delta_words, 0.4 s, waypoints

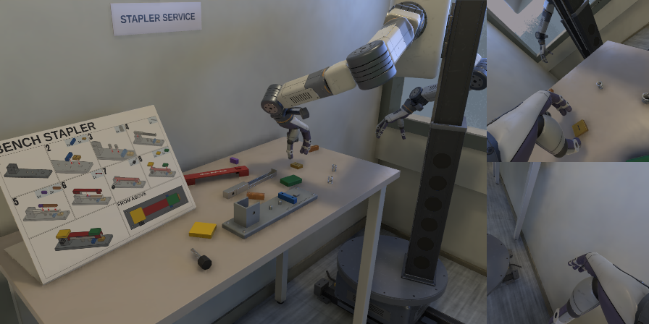R 710 630 1861, 0 100 0, -98 0 17, 96, tips 15 -12 123, 21 106 124, 4 106 125, -13 107 122, -28 104 102. L 181 487 1270, 0 100 0, -72 0 -69, 53, tips 15 -13 124, 23 -80 126, 7 -80 126, -10 -40 66, -22 -40 59. Base. Camera 1339, 0 38 93, 100 0 0

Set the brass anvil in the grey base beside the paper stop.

L left 1 down 28 near 1 cw 1 close 17t500492500i500510500m500510500l500500500 B500500500
